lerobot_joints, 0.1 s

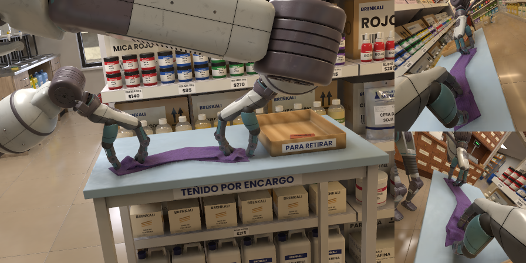R joints 72 63 -69 91 112 -67 -79, 621 -337 25, -1 3 -100, -8 100 3, 41, tips 22 27 153, 30 88 155, 6 88 155. L joints 37 22 -54 130 9 -88 35, 464 -81 28, 2 -1 -100, -87 49 -2, 47, tips 22 -24 153, 30 -91 155, 6 -92 154. Torso joints 511. Base. Camera -362 -808 406, 82 50 -28, 49 -87 -9
{"right_j1.pos": 72.0, "right_j2.pos": 62.8, "right_j3.pos": -68.9, "right_j4.pos": 91.2, "right_j5.pos": 112.4, "right_j6.pos": -67.2, "right_j7.pos": -79.2, "right_grip.pos": 34, "right_thumb_x.pos": 21.6, "right_thumb_y.pos": 27.3, "right_thumb_z.pos": 153.2, "right_index_x.pos": 29.6, "right_index_y.pos": 88.2, "right_index_z.pos": 154.8, "right_middle_x.pos": 5.9, "right_middle_y.pos": 88.4, "right_middle_z.pos": 154.8, "left_j1.pos": 37.5, "left_j2.pos": 22.2, "left_j3.pos": -54.3, "left_j4.pos": 130.4, "left_j5.pos": 9.2, "left_j6.pos": -88.5, "left_j7.pos": 34.6, "left_grip.pos": 39, "left_thumb_x.pos": 21.5, "left_thumb_y.pos": -24.4, "left_thumb_z.pos": 153.1, "left_index_x.pos": 29.7, "left_index_y.pos": -91.0, "left_index_z.pos": 154.7, "left_middle_x.pos": 6.1, "left_middle_y.pos": -91.8, "left_middle_z.pos": 154.4, "t1.pos": 510.6, "forward.pos": 0.0, "left.pos": 0.0, "turn_left.pos": 0.0}

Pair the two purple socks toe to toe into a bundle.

{"right_j1.pos": 72.2, "right_j2.pos": 62.8, "right_j3.pos": -68.9, "right_j4.pos": 91.6, "right_j5.pos": 112.2, "right_j6.pos": -67.2, "right_j7.pos": -78.7, "right_grip.pos": 38, "right_thumb_x.pos": 21.6, "right_thumb_y.pos": 23.8, "right_thumb_z.pos": 153.2, "right_index_x.pos": 29.6, "right_index_y.pos": 91.7, "right_index_z.pos": 154.8, "right_middle_x.pos": 5.9, "right_middle_y.pos": 91.9, "right_middle_z.pos": 154.8, "left_j1.pos": 37.4, "left_j2.pos": 22.4, "left_j3.pos": -54.3, "left_j4.pos": 130.5, "left_j5.pos": 9.1, "left_j6.pos": -88.0, "left_j7.pos": 34.5, "left_grip.pos": 39, "left_thumb_x.pos": 21.5, "left_thumb_y.pos": -24.1, "left_thumb_z.pos": 153.0, "left_index_x.pos": 29.6, "left_index_y.pos": -91.7, "left_index_z.pos": 154.1, "left_middle_x.pos": 5.9, "left_middle_y.pos": -91.9, "left_middle_z.pos": 154.2, "t1.pos": 510.6, "forward.pos": 0.0, "left.pos": 0.0, "turn_left.pos": 0.0}
